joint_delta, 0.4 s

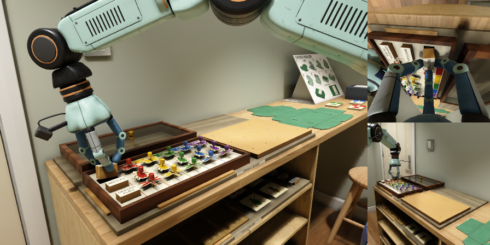R joints -39 52 51 -11 86 71, 461 358 67, -16 -24 -96, 87 -49 -2, 19, tips 0 -19 146, 17 10 146, -12 7 144. Torso joints 247. Base. Camera -35 561 291, 74 -62 -27, -65 -76 -3

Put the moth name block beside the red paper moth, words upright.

R482491531454477541485t500503499i496495498m500500500
